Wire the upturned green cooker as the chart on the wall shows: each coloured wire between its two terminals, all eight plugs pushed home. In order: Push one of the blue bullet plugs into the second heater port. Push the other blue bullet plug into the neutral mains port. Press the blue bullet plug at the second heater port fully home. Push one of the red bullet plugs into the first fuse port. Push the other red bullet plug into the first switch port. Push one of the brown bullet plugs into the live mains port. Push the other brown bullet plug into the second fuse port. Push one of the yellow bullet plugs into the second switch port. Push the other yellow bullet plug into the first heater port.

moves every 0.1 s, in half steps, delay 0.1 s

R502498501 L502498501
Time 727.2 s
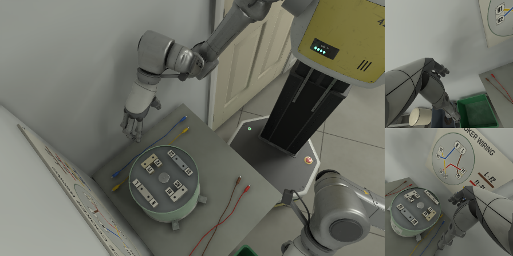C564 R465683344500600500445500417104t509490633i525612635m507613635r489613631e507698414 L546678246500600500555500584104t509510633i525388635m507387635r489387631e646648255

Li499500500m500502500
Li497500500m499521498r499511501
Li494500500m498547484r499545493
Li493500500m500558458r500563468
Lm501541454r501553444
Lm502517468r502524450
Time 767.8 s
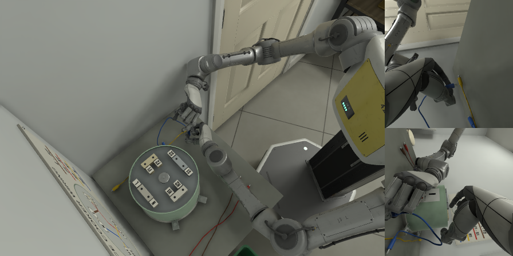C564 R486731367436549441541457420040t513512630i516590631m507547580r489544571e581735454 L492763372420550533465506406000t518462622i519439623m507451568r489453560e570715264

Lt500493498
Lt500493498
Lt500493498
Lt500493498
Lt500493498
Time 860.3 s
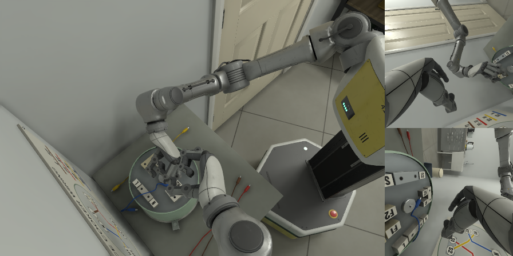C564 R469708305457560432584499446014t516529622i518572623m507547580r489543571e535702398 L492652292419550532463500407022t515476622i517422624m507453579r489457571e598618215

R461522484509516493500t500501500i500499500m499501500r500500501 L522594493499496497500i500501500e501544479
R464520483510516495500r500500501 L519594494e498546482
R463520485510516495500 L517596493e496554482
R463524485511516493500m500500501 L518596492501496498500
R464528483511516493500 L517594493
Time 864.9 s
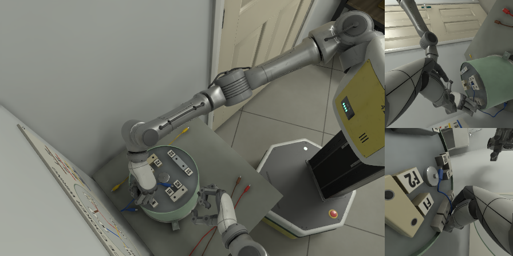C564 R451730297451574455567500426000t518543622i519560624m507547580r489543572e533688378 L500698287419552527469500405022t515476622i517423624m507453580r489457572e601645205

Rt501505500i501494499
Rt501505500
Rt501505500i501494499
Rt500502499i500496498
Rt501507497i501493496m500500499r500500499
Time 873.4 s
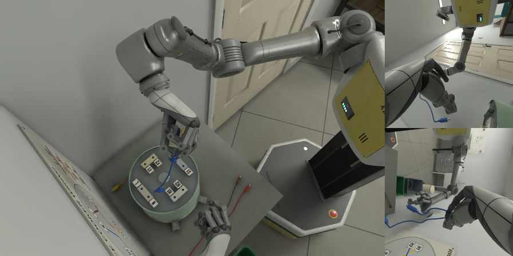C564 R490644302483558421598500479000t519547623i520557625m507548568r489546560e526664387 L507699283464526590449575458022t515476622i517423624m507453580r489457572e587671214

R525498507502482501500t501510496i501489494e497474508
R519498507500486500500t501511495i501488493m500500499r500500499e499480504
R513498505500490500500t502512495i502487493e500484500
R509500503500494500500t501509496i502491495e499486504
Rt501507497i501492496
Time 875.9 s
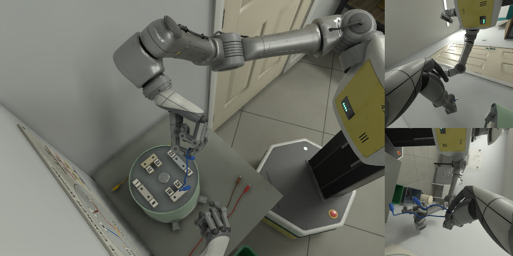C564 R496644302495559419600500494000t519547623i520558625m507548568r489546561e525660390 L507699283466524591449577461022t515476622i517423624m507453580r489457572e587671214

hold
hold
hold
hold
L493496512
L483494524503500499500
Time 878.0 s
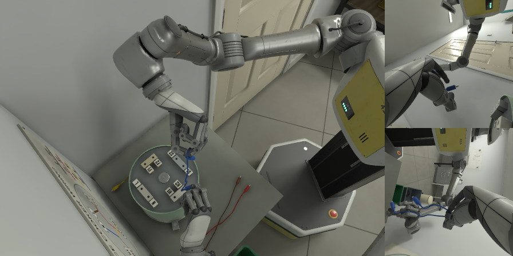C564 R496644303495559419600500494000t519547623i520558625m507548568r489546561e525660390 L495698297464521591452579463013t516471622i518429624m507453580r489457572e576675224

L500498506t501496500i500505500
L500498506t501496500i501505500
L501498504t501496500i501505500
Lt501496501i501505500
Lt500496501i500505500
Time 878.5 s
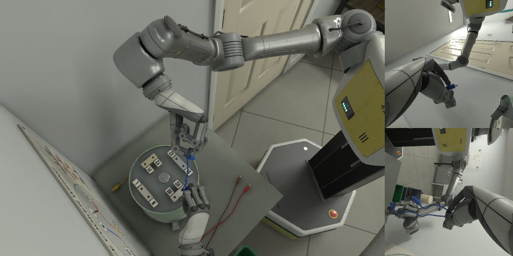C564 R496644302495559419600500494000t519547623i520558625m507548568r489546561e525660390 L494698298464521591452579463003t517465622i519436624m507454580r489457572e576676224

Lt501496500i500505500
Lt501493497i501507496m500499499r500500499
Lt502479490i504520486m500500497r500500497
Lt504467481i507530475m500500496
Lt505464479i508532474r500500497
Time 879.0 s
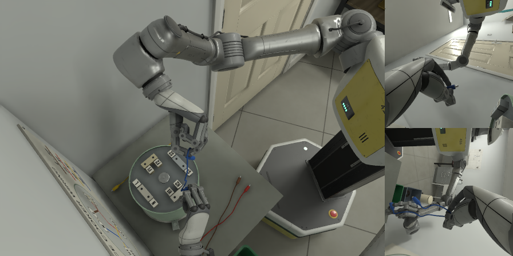C564 R496644302495559419600500494000t519547623i520558625m507548568r489546561e525660390 L494698298464521591452579463000t518461622i520441623m507453578r489457570e576676224

Lt505464479i507531475m500500497r500500497
Lt504465480m500500497r500500497
Lt505465480m500500497r500500497
Lt505466480m500500497r500499497
Lt504466479m500500497r500499497
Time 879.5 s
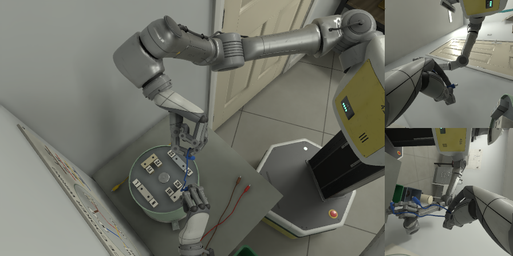C564 R496644302495559419600500494000t519547623i520558625m507548568r489546561e525660390 L494698298464521591452579463000t518459622i519440623m507453573r489456565e576676224

Lt504466479m500500497r500499497
Lt504466479m500500497r500499497
Lt504466479m500499498r500499498
Lt504466479m500499498r500499499
Lt504466479m500499499r500499499
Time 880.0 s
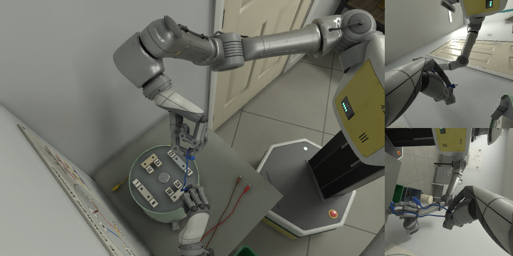C564 R496644302495559419600500494000t519547623i520558625m507548568r489546561e525660390 L494698298464521591452579463000t518459622i519440623m507452568r489454560e576676224

Lt504466479m500499499
Lt504466479
Lt504466479
Lt504466479
Lt504466479
Lt504466479
Lt504466479
Lt504466479
Lt504466479
Lt504466479
Lt504466479
Lt504466479
Lt504466479
Lt504466479
Lt504466479
Lt504466479
Lt504466479
Lt504466479
Lt504466479
Lt504466479
R501500503t501508497 L501498503499500502500t503468481i507531478
R496508505500502500500t501508497i501491495 L492502504494496504500t502473485i506527482r500499500
R491518507500506500500t501508497 L482506504488490509500t501478489i505523487m500500499
R485530512500508500500m500501499r500500499 L471512504482484515500t500481490i504519489
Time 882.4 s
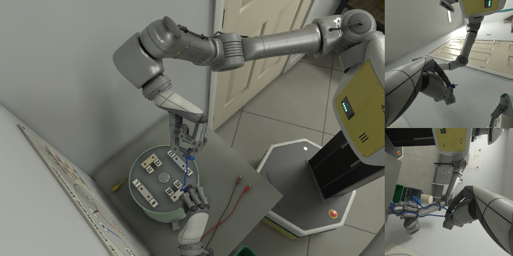C564 R495645303494559419600500493000t519547623i520557625m507548568r489546561e525661391 L492699298461522589451577459000t518459622i519440623m507451568r489453560e575675225

R479538516500510500500 L462514505476482519500t500483492i504517491
R476540515500512500500 L459512507474480518500t500484493i503516492
R476542515500514500500t501509496i501490495 L457512506474480518500t500485493i503515492m500500501
R478542513500514500500t501511496i501489494 L458512504474478520500t500486493i503514493e487484508
R478540513500512500500t501508496i501491495 L459512507474478520500t499486493i501513493e489486507
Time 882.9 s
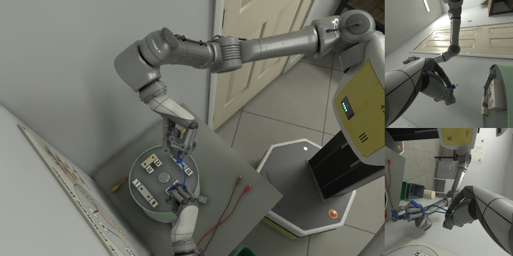C564 R487658306484559421598500480000t519547623i519557625m507549568r489546560e526670395 L479704298440533573449554433000t518460622i521440624m507451568r489453560e574672226

R476540513500512500500 L460512505474478520500t499487494
R476540513499512502500 L458516504474480518500t499487494i500512494
R476542513499512502500t501508497 L458518504474480518500t499487494
R476542513500512500500 L461520507474478520500t499487494
R476540513500512500500 L466526507474478520500t501486495i503513493
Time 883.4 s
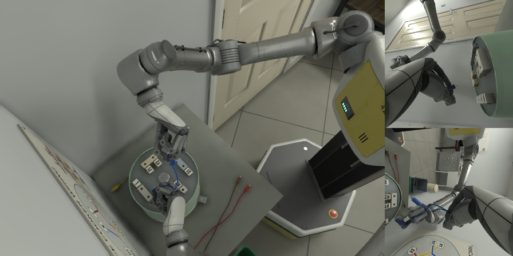C564 R479670309475559423595500470000t519547623i519557625m507549567r489546560e527678399 L466710298421535551456527414000t518461622i519440623m507451568r489453560e573671227

R479538511500512500500 L470532506474480518500t501487495
R481534510500512500500 L482532504479482516500t501487495
R486526510500510500500 L492530504483486513500t501486495i500513493
R491516507499506502500 L499522504488490509500t501486495
R496510505 L501512503494494506500t501486494
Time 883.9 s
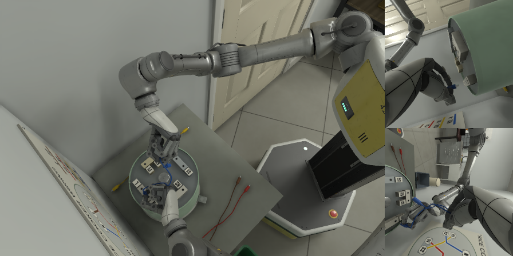C564 R474678311469559426592500461000t519547623i519557625m507549567r489546560e528684402 L460718298411531533467505406000t518461623i519441623m507451568r489453560e573677227

R499504502500502500500 L503504503497496503500t502486494
R502500501 L504500501t502486494
Lt502486494
Lt502486494
Lt502486494
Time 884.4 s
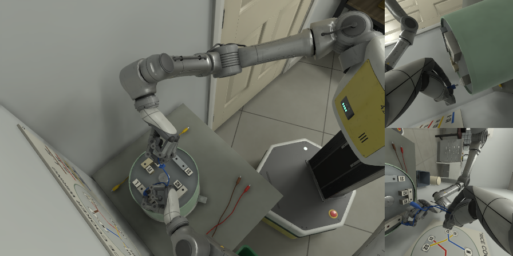C564 R473679311468559426592500460000t519547623i519557625m507549567r489546560e528685402 L460718298410530531469503405000t518461623i519441623m507451568r489453560e574678227

Lt502486494
Lt502486494
Lt502486494
Lt502486494
Lt502486494
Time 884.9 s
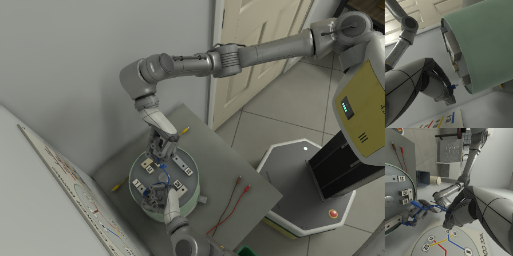C564 R473679311468559426592500460000t519547623i519557625m507549567r489546560e528685402 L460718298410530531469503405000t518461623i519441623m507451568r489453560e574678227

Lt502486494
Lt502486494
Lt502486494
Lt502486494
Lt502486494
Lt502486494
Lt502486494
Lt502486494
Lt502486494
Lt502486494
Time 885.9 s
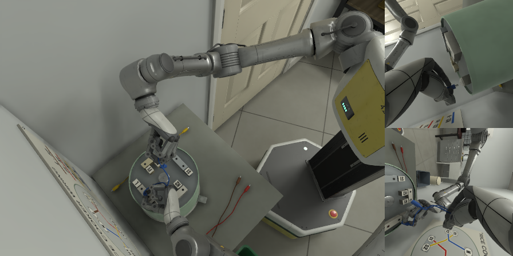C564 R473679311468559426592500460000t519547623i519557625m507549567r489546560e528685402 L460718298410530531469503405000t518461623i519441623m507451568r489453560e574678227

Lt502486494
Lt501486494
Lt501486494
Lt501486494
Lt501486494
Lt501486494
Lt501486494
Lt501486494
Lt501486494
Lt501486494
Lt501486494
Lt501486494
Lt501486494
Lt501486494
Lt501486494
Lt501486494
Lt501486494
Lt501486494
Lt501486494
Lt501486494
Lt501486494
Lt501486494
Lt501486494
Lt501486494
L504500501t501486494
L508504503501500503500t501486494
L508508501t501486494
L506508502t501486494
L504506501t501486494
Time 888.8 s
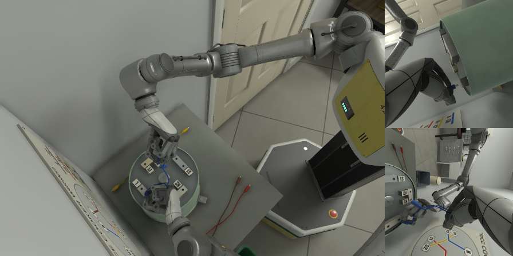C564 R473679311468559426592500460000t519547623i519557625m507549567r489546560e528685402 L461720298409529531469503405000t518461623i519441623m507451568r489453560e575680226

L504506501t501486494
L501504503t501486494
L501502503t501486494
L502502501t501486494
L502504501t501486494
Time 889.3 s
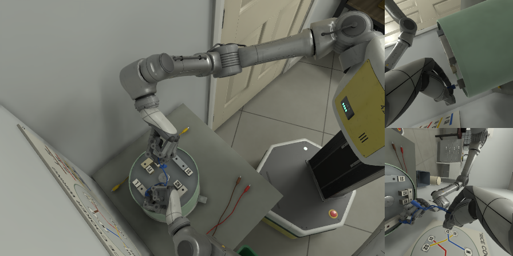C564 R473679311468559426592500460000t519547623i519557625m507549567r489546560e528685402 L461722298409529531469503405000t518461622i519441623m507451568r489453560e575681227

Lt501486494
Lt501486494
Lt501486494
Lt501486494
Lt501486494
Lt501486494
Lt501486494
Lt502483493i503516491
L502502501t502482493i503517491
L502504501t502482492
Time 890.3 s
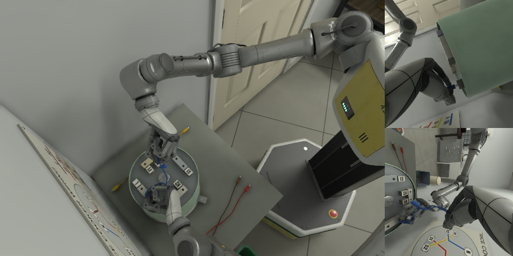C564 R473679311468559426592500460000t519547623i519557625m507549567r489546560e528685402 L461722299409529531469503405000t518461622i520441624m507451568r489453560e575681227

L502506501t502482492i503517490
L502508501t502482492
L502510501t502482492i503517490
Lt502481492
L502510501t502481492
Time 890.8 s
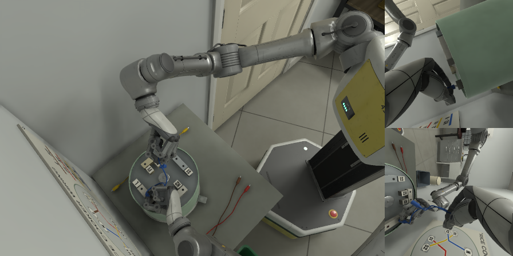C564 R473679311468559426592500460000t519547623i519557625m507549567r489546560e528684402 L461722298409529531469503405000t518461623i519441624m507451568r489453560e575682227

Lt502481492
Lt502481492
Lt502481492
Lt502481492
Lt502481492
L500506500t502481492
L500502500t502481492
L502500501t502482492
Lt502482492
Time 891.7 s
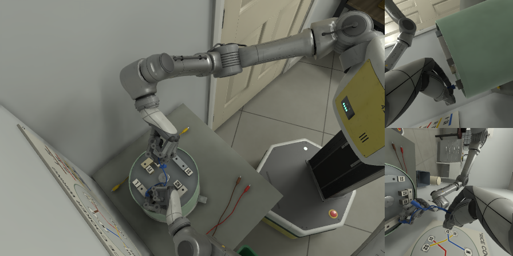C564 R473679311468559426592500460000t519547623i519557625m507549567r489546560e528685402 L461722298409529531469503405000t518461623i519441624m507451568r489453560e575682227

Lt502481492
Lt502481492
Lt502481492
Lt502483493i503515491r500501501
Lt500492496i501506495m500501505r500502504
Lt499503499i499495499m500503509r501504508
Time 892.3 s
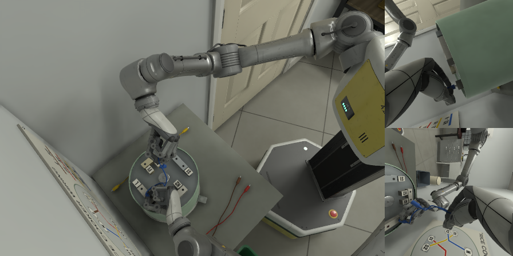C564 R473679311468559426592500460000t519547623i519557625m507549567r489546560e528685402 L461722298409529531469503405000t518461623i520441624m507451568r489453561e575682227

Lt499507499i498490500m500501508r500502507
Lt499508500i499489501r500501506
Li499493501m500500502r500500504
Li500498500m500500502
Li500501500m500500503
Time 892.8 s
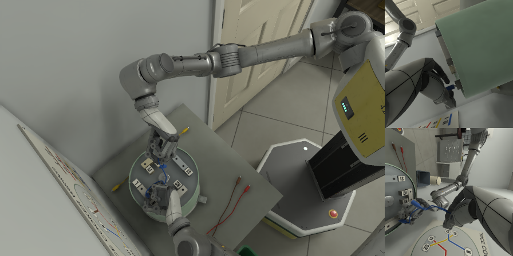C564 R473679311468559426592500460000t519547623i519557625m507549567r489546560e528685402 L461723298409529531469503405011t517469622i518429624m507453578r489457571e575682227

L501498503t500499500
L499498502t500499500
L497496503
L497496503
L497496503
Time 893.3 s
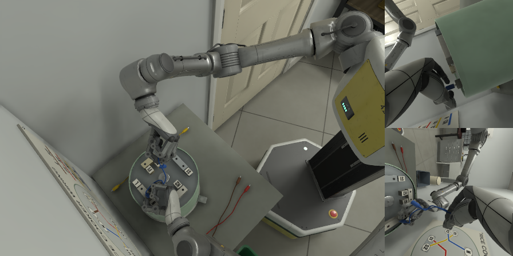C564 R473679311468559426592500460000t519547623i519557625m507549567r489546560e528685402 L460723299409529531469503405010t517468622i518430624m507453580r489457571e574682228

hold
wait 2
Lt500498500i500503500
L504498501t501496500i501505500
Lt501496500
Lt501496500i501505500
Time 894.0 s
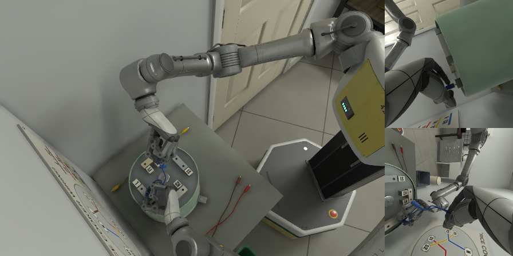C564 R473679311468559426592500460000t519547623i519557625m507549567r489546560e528685402 L460722299409529531469503405005t517465622i519434624m507453580r489457571e574682228

Lt501496500i500505500
Lt501496500i500505500
Lt500499501i499500500
Lt501487495i502513493m500500499r500500499
Lt503473487i506526483m500500497r500500497
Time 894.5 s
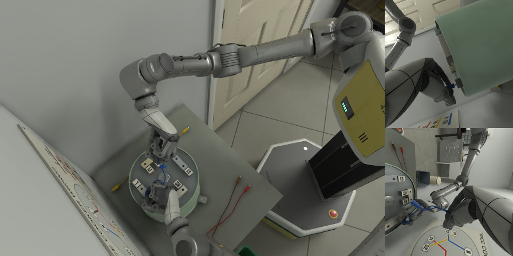C564 R473679311468559426592500460000t519547623i519557625m507549567r489546560e528685402 L460722299409529531469503405000t518461622i519438624m507453579r489457570e574682228

L503498503t505463478i509535472m500500496
Lt505464479r500500497
Lt505465479i508533473m500500497r500500497
Lt504465480m500500497r500500497
Lt504466480m500500497r500500497
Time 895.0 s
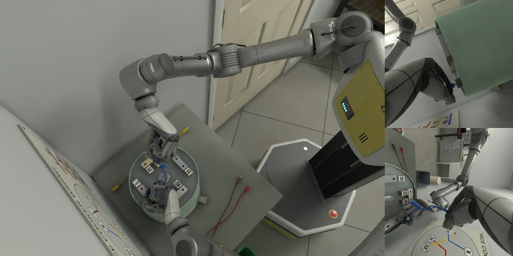C564 R473679311468559426592500460000t519547623i519557625m507549567r489546560e528685402 L460722299409529531469503405000t518459621i519438623m507453574r489456565e574682228

Lt504466480m500500497r500499497
Lt504466480m500500497r500499497
Lt504466480m500500497r500499497
Lt504466480m500499497r500499498
Lt504466480
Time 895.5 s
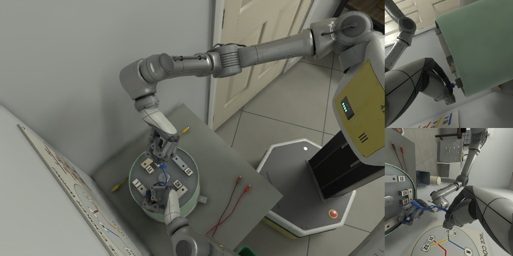C564 R473679311468559426592500460000t519547623i519557625m507549567r489546560e528685402 L460722299409529531469503405000t518459621i519438623m507453569r489455561e574682228

Lt504466480m500499498r500498499
Lt504466480m500499499
Lt504466480
Lt504466480
Lt504466480
Lt504466480
L504500501t504466480
L504502501t504466480
L504504501t504466480
L501506503t504466480
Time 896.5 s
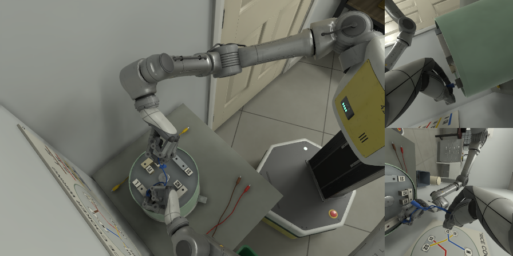C564 R473679311468559426592500460000t519547623i519557625m507549567r489546560e528685402 L460722299409529531469503405000t518459621i519438623m507451568r489453560e574682228

L501510503t504466480
L502512501t504466480
L502516501t504466480
L502518501t504466480
L502520501t504466480
